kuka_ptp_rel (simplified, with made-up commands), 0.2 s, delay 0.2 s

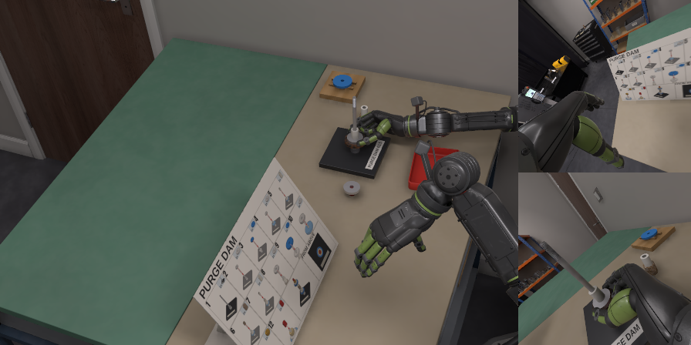R joints 138 138 -139 119 8 -31 128, 390 -563 69, 94 15 -31, 16 -99 0, 24, tips 16 20 124, 16 73 125, 6 43 71, -10 40 63, -21 39 57. L joints 114 21 -70 81 -105 103 -124, 524 75 365, 0 0 -100, -100 0 0, 96, tips 15 12 123, 21 -106 124, 4 -106 125, -13 -107 122, -28 -104 102. Torso joints 397. Base. Camera 838 887 1459, -8 -71 -70, -97 21 -10

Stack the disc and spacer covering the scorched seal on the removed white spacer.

R: PTP_REL {A1 -1.74, A2 -1.77, A3 2.71, A4 1.67, A5 2.44, A6 -1.64, A7 0.10}
R: GRIP(7.5)
R: SET_middle({middle_x -0.2, middle_y 0.0, middle_z -1.8})
R: SET_ring({ring_x 0.1, ring_y -0.1, ring_z -1.7})
R: SET_little({little_x -0.2, little_y -0.2, little_z -1.0})
L: PTP_REL {A1 -0.01, A2 0.07, A3 0.02, A4 0.08, A5 0.02, A6 0.01, A7 0.01}
